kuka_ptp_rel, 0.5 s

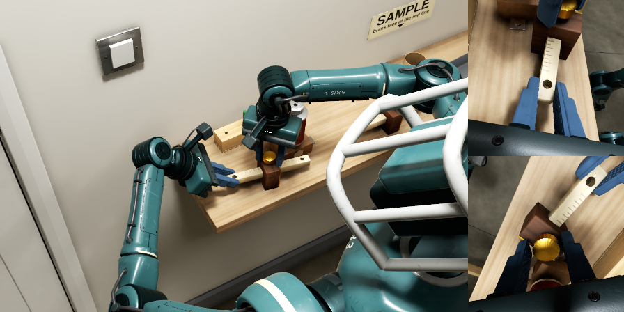R joints 88 16 -87 84 -93 92 -64, 488 -29 80, 2 -1 -100, 75 66 1, 35. L joints 49 27 -42 81 93 -84 115, 503 58 42, -12 -75 -65, -98 18 -2, 17. Torso joints 379. Base. Camera -217 445 1084, 56 -31 -76, -48 -88 1

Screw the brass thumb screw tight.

R: PTP_REL {A1 0.50, A2 -0.20, A3 -0.70, A4 -0.29, A5 0.58, A6 -0.24, A7 -58.82}
L: GRIP(0.2)
